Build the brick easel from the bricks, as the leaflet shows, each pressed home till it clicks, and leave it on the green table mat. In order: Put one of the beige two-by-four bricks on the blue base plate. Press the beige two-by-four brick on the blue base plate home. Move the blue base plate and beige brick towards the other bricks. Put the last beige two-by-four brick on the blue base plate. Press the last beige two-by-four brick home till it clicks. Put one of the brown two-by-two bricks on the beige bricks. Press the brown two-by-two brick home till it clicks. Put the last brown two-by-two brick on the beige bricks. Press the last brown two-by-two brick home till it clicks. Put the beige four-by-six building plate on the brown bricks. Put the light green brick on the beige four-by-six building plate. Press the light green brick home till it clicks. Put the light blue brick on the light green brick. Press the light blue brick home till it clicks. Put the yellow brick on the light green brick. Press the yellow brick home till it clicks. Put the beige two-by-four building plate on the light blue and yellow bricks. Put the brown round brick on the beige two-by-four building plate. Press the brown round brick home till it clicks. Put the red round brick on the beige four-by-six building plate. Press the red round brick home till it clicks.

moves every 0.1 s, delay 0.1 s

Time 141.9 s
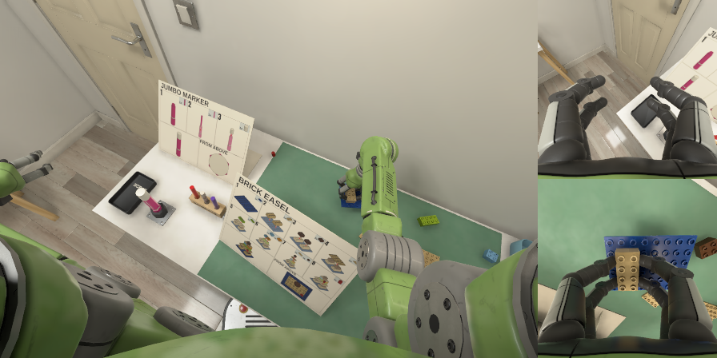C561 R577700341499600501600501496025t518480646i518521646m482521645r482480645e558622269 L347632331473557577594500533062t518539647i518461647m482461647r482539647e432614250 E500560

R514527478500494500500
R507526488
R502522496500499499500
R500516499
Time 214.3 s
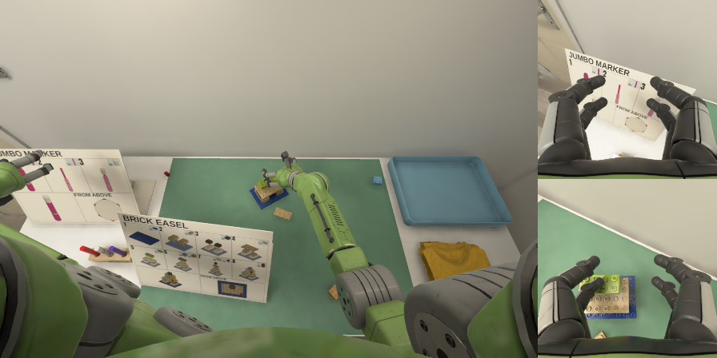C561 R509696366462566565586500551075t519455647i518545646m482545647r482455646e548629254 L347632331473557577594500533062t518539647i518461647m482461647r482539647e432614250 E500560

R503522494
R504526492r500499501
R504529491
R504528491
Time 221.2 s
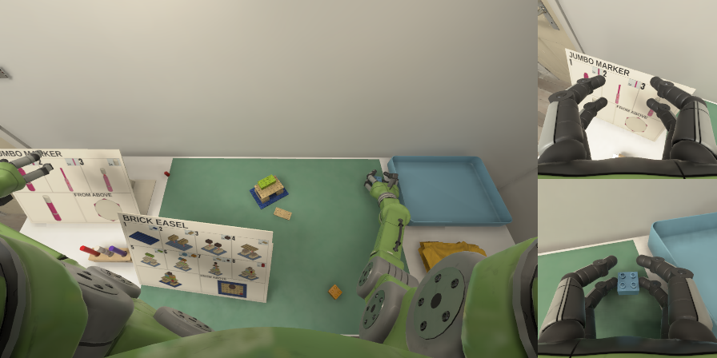C561 R612713368520547586597500478021t519481645i518518645m482522646r482479646e564643260 L347632331473557577594500533062t518539647i518461647m482461647r482539647e432614251 E500560

Rt500490504i500514506m500500501r500500501
Rm500500501r500499501
Rm500499501
R500496499
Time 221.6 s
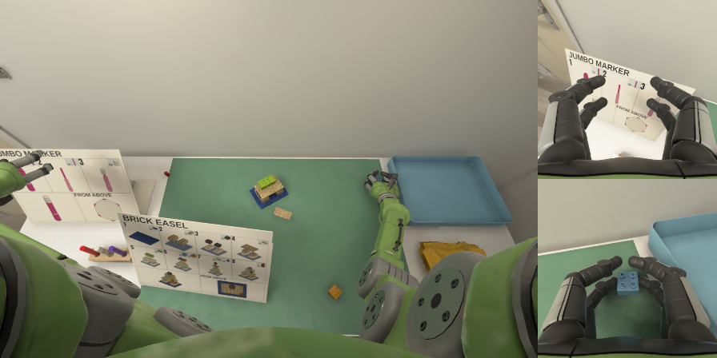C561 R612713368520547586597500478015t519483645i518514644m482523647r482478647e563643259 L347632331473557577594500533062t518539647i518461647m482461647r482539647e432614250 E500560

R500491499m500497500
R500485499r500502500
R500481499m500497499
R500481499m500496499r500503499
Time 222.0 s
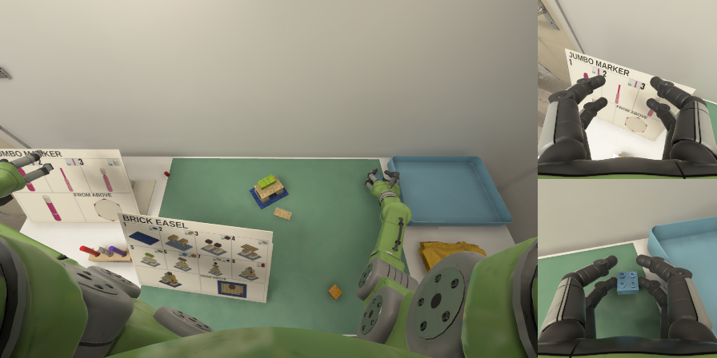C561 R612710368520547586597500477025t519479646i518520646m482523647r482477647e563642258 L347632331473557577594500533062t518539647i518461647m482461647r482539647e432614250 E500560

R500483499
R501490499r500504499
R501496500m500496499r500504499
hold
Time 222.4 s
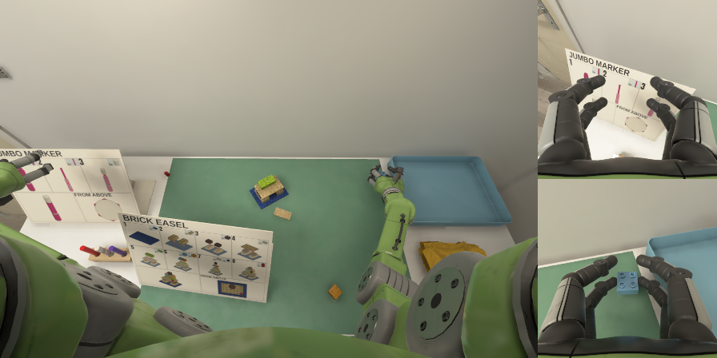C561 R612703368520547586597500478025t519479646i518520646m482522647r482477647e561640257 L347632331473557577594500533062t518539647i518461647m482461647r482539647e432614251 E500560

Rr500505499
hold
R499498499500499500500m500495498
R491496501501495500500r500505498
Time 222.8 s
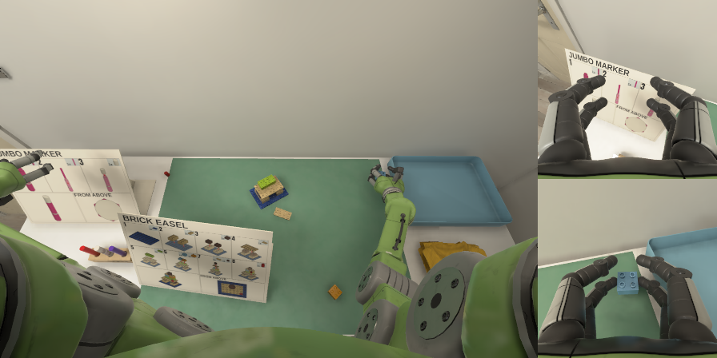C561 R612703368520547586597500478025t519479646i518520646m482522647r482478647e561640256 L347632331473557577594500533062t518539647i518461647m482461647r482539647e432614250 E500560

R481494504502491500500r500506498
R470491508504487500500
R462489510505483501500
R459487511505481501500m500494498
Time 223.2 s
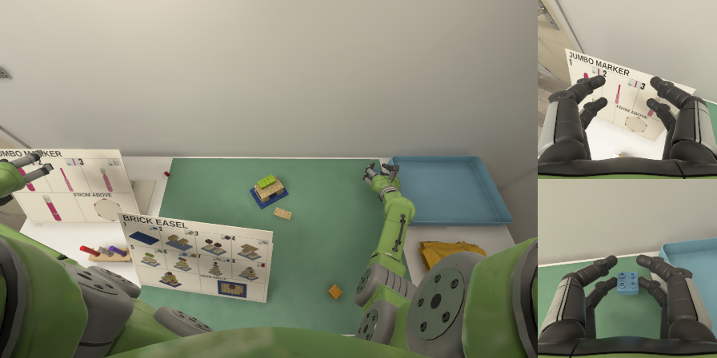C561 R605701370510544589599500489025t519479646i518520646m482522647r482478647e560641256 L347632331473557577594500533062t518539647i518461647m482461647r482539647e432614251 E500560

R458487511505481501500r500506498
R457486511505481501500
R455487510505481501500r500507498
R452487507505481500500
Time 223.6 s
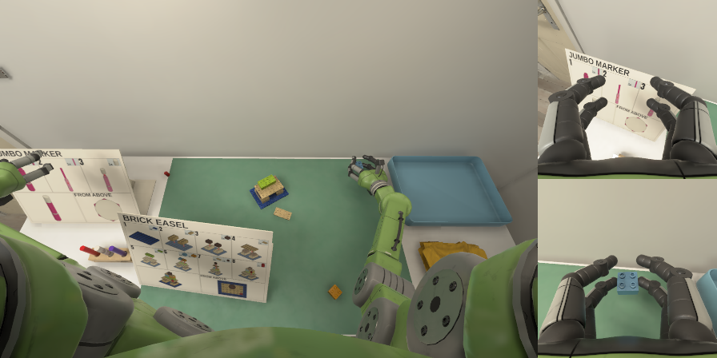C561 R586696375485538591599501516025t519479646i518520646m482522646r482478646e560642256 L347632331473557577594500533062t518539647i518461647m482461647r482539647e432614251 E500560

R448488503503483500500m500493499
R446490497501487500500
R445492491500491500500
R445494486499494499500
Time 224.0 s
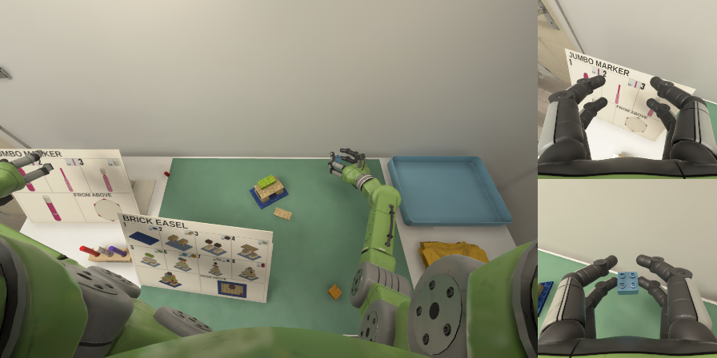C561 R564691377465535587593500538025t519479646i518520646m482522647r482478646e557642256 L347632331472557577594500534062t518539647i518461647m482461647r482539647e432614250 E500560

R446495484498495499500m500492498r500508498
R447496483497496499500r500508499
R447496482497497499500
R447496482497498499500
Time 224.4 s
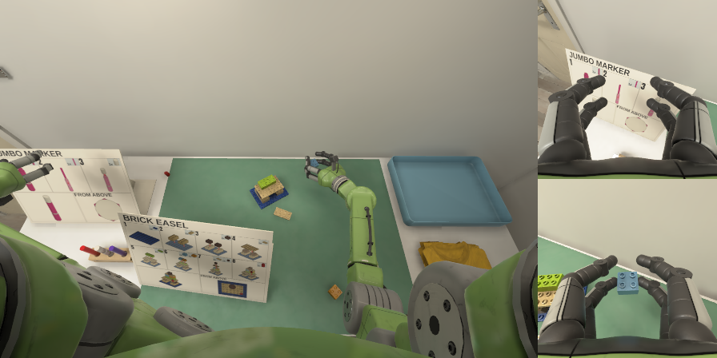C561 R541689371460538583590499544025t519479646i518520646m482522647r482478647e552642247 L347632331473557577594500534062t518539647i518461647m482461647r482539647e432614251 E500560

R447496482497497499500
R448496482497497499500r500509497
R448496482498497499500m500492497
R449496482498497499500m500491497
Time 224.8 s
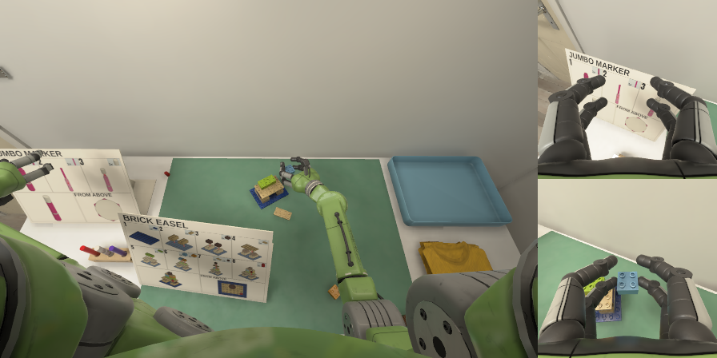C561 R518688364458543580588499547025t519479646i518520646m482522647r482478647e551639240 L347632331473557577594500534062t518539647i518461647m482461647r482539647e432614251 E500560

R452497483497498499500
R465502488498498499500e498486507 Le500501500
R480508493
R492509496499499500500r500509497
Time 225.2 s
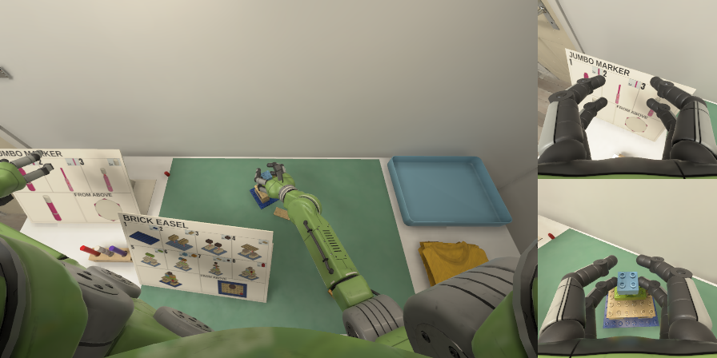C561 R498688358457547577587499549025t519479646i518520646m482522647r482479647e551634241 L347633331473557577594500534062t518539647i518461647m482461647r482539647e432615251 E500560

R498508498m500490497
R501504499
R502502499
Rr500509497
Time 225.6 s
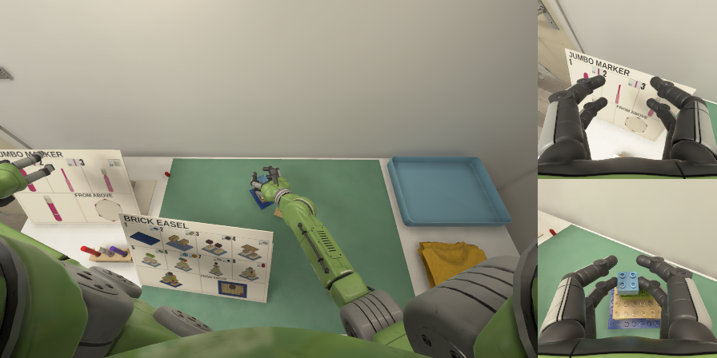C561 R496692357456548576587500550025t519479646i518520646m482522647r482479647e550634242 L347633331473557577594500533062t518539647i518461647m482461647r482539647e432616251 E500560

hold
hold
Rm500489497
hold
hold
R502499499r500510496
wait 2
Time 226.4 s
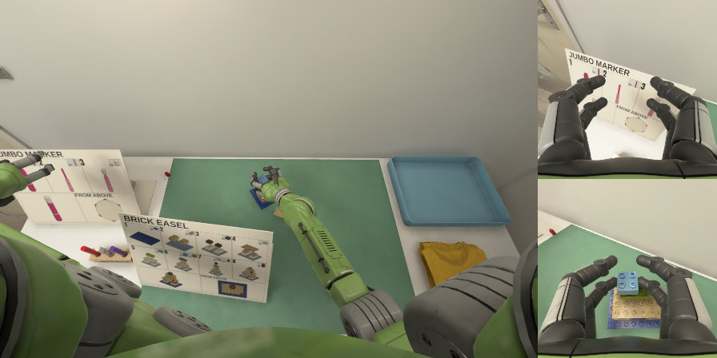C561 R496692357456548576587500550025t519479646i518520646m482521647r482478647e550634242 L347633331473557577594500533062t518539647i518461647m482461647r482539647e432616251 E500560

hold
R501502500500501500500
R501505501
R500506501r500511497
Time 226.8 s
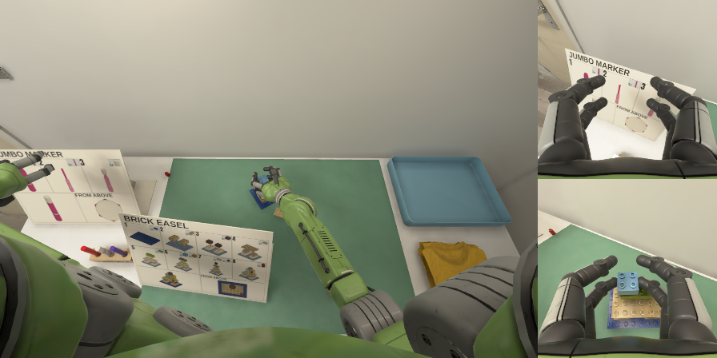C561 R496692357457548576587500550025t519479646i518520646m482521647r482478646e550634243 L347633331473557577594500533062t518539647i518461647m482461647r482539647e432616251 E500560

R501506500m500489496
R501506499
R501505498
R501503498
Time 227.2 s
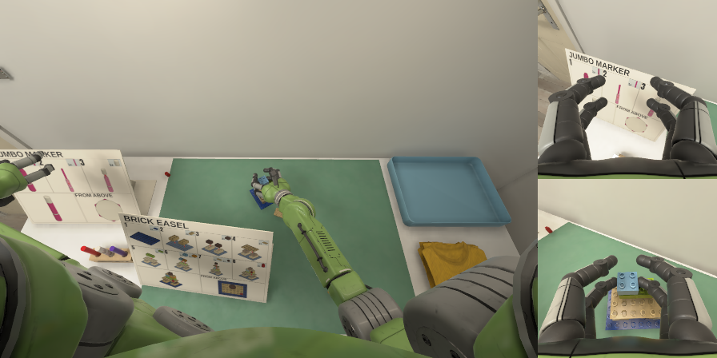C561 R496695358457548577587500549025t519479646i518520646m482521647r482478646e550635244 L347633331473557577594500533062t518539647i518461647m482461647r482539647e432616251 E500560

hold
Rm500488497r500512498
hold
Rt500496500i500504500m500492497r500508498
